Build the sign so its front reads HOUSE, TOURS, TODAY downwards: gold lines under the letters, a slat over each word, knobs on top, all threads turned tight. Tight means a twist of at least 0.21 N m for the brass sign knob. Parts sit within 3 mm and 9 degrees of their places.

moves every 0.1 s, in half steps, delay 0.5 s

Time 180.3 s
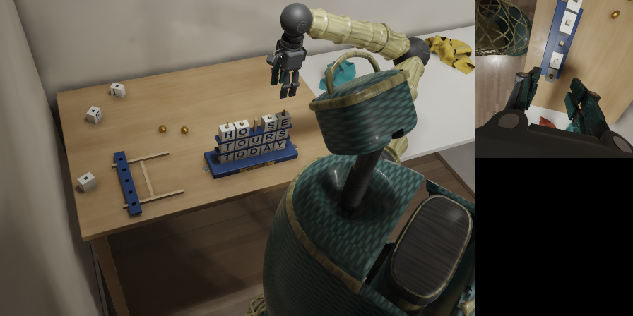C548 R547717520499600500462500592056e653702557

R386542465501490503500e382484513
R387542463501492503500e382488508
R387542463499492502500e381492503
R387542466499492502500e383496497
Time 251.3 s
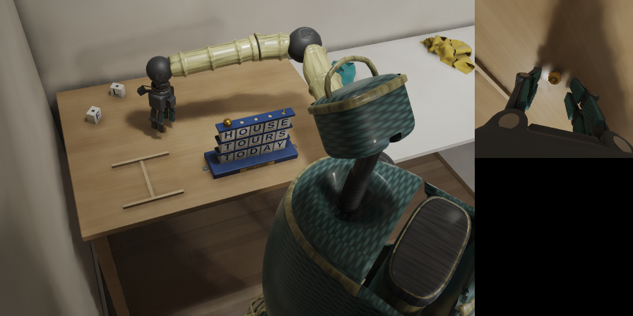C548 R452784542499600500548500588054e570708563

R499500497500500500460
hold
hold
hold
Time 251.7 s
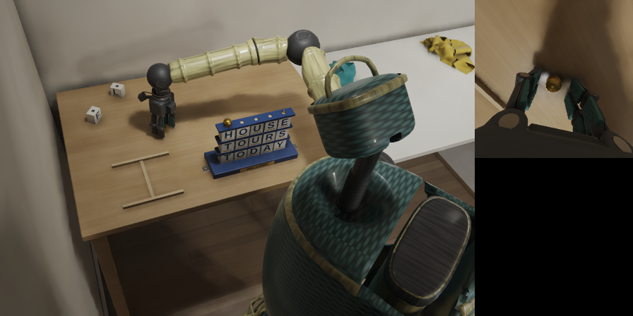C548 R452788543499600500548500588055e569709563

hold
hold
R500484500
R501464498
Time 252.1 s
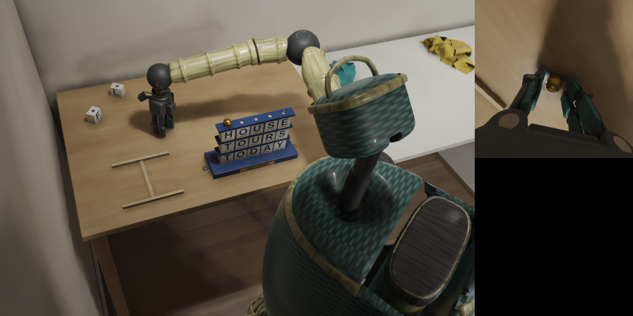C548 R452788542499600500548500588024e569709563

R504430498500498500500e508472498
R509406497501494498500e517470500
R533406491501476498500
R560418488500456500500
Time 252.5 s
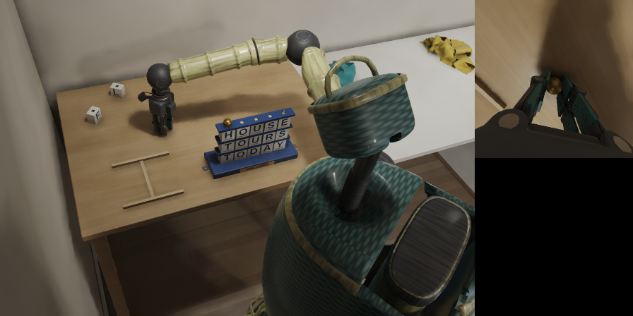C548 R452787542499600500548500588024e569708563

R583438482500442500500e577484512
R595452478498432499500e589496513
R600462479499426497500e591496509
R601462477499424497500e590500507
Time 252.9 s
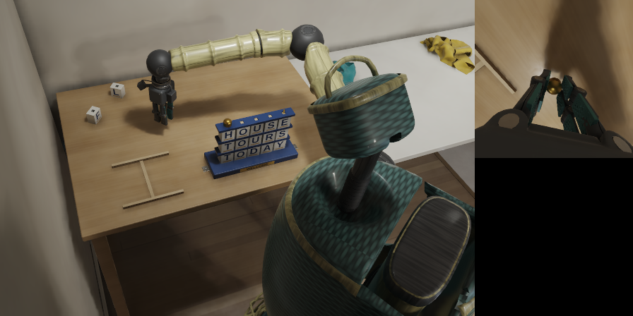C548 R456769542500600501540500592024e574701563

R602460476499426497500e590504504
R601462478499426497500e592504501
R600462479499426497500e592508498
R601462478499426497500e594508495
